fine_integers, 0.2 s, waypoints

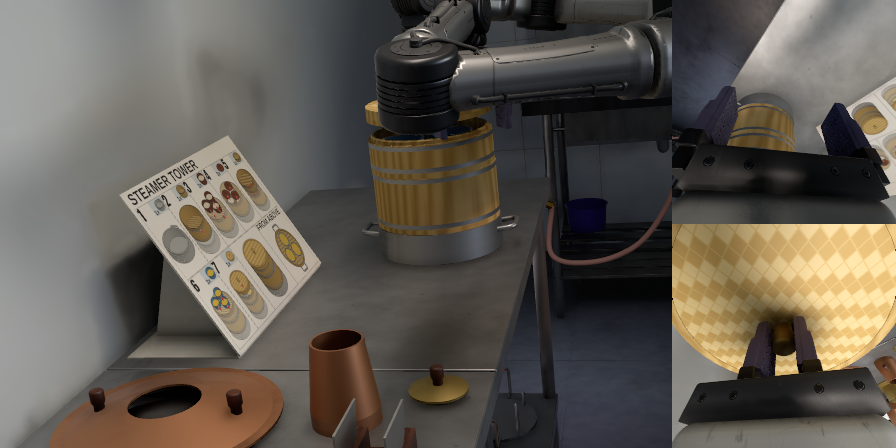R 538 -161 303, 1 0 -100, -84 54 -1, 23. L 392 91 283, 0 1 -100, 82 57 1, 94. Base. Camera 26 1503 557, 39 -88 -27, -92 -36 -13
53811,-16089,30345,-15088,27488,-67,2293,39197,9093,28300,14486,27863,102,9400,0,0,0

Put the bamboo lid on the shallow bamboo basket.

53814,-16088,27545,-15102,27511,-69,999,39181,9114,28284,14476,27853,86,9400,2,-11,-4
